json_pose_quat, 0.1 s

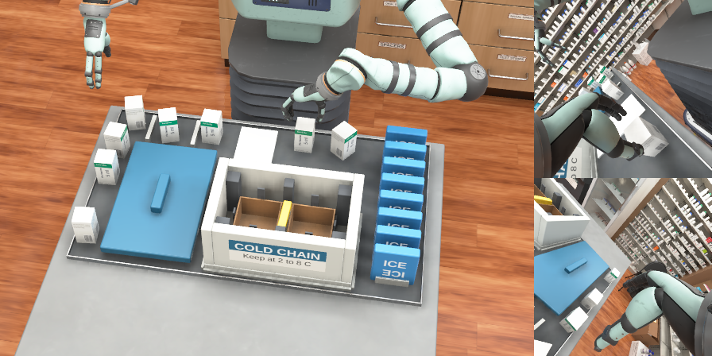R 412 -372 258, 0 0 -100, 100 0 0, 81, tips 13 -10 103, 18 89 104, 3 90 105. L 337 68 103, 0 0 -100, 3 100 0, 52, tips 12 -7 105, 18 -71 106, 4 -72 105. Base. Camera 1768 199 1579, -64 -10 -76, -15 99 0
{"right": {"position": [0.412, -0.372, 0.258], "rotation": [0.002, -0.707, -0.707, 0.000], "gripper": 0.081, "thumb": [0.013, -0.010, 0.103], "index": [0.018, 0.089, 0.104], "middle": [0.003, 0.090, 0.105]}, "left": {"position": [0.337, 0.068, 0.103], "rotation": [0.002, -0.014, -1.000, 0.000], "gripper": 0.052, "thumb": [0.012, -0.007, 0.105], "index": [0.018, -0.071, 0.106], "middle": [0.004, -0.072, 0.105]}, "base": [0.000, 0.000, 0.000]}

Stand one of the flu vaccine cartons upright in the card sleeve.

{"left": {"position": [0.336, 0.068, 0.084], "rotation": [-0.001, -0.014, -1.000, 0.002], "gripper": 0.053, "thumb": [0.013, -0.006, 0.105], "index": [0.018, -0.072, 0.106]}}
